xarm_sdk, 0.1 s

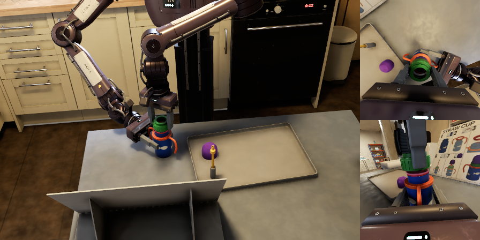R 507 -15 59, 50 86 -9, 87 -50 0, 61. L 506 -12 136, 0 0 -100, -31 -95 0, 56. Base. Camera 1483 274 974, -75 -17 -63, -18 98 -5
right.set_servo_cartesian([506.7, -15.0, 59.1, 179.2, -85.0, 60.9])
right.set_gripper_position(470)
left.set_servo_cartesian([506.2, -12.1, 136.5, 180.0, -0.1, -18.3])
left.set_gripper_position(434)
base.move(0.0, 0.0, 0.0)

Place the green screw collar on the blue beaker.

right.set_servo_cartesian([506.7, -14.9, 59.3, 178.7, -85.0, 61.4])
right.set_gripper_position(393)
left.set_servo_cartesian([507.4, -13.3, 132.8, 180.5, 0.0, -18.3])
left.set_gripper_position(357)
base.move(-0.1, 0.0, 0.0)
